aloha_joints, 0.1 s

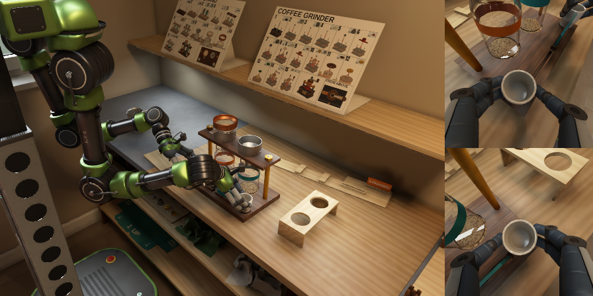R joints 55 -10 122 48 -89 70, 409 -500 884, 48 -38 -79, -62 -78 0, 44, tips 0 -30 145, 12 31 147, -12 31 146. L joints -43 5 101 51 -80 60, 407 -228 871, 38 -60 -71, -85 -52 -1, 44, tips 0 31 145, 12 -31 146, -12 -30 147. Torso joints 597. Base. Camera -250 -1098 1623, 58 62 -52, 73 -68 0
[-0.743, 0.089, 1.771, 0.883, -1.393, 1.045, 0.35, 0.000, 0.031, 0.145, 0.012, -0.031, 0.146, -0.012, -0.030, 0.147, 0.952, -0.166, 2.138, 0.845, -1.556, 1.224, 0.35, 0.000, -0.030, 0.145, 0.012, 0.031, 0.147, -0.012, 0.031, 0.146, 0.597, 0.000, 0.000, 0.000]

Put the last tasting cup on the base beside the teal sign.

[-0.742, 0.088, 1.772, 0.883, -1.395, 1.046, 0.23, 0.000, 0.020, 0.142, 0.012, -0.021, 0.144, -0.012, -0.021, 0.145, 0.953, -0.170, 2.126, 0.846, -1.546, 1.212, 0.23, 0.000, -0.020, 0.143, 0.012, 0.021, 0.145, -0.012, 0.023, 0.145, 0.597, 0.000, 0.000, 0.000]
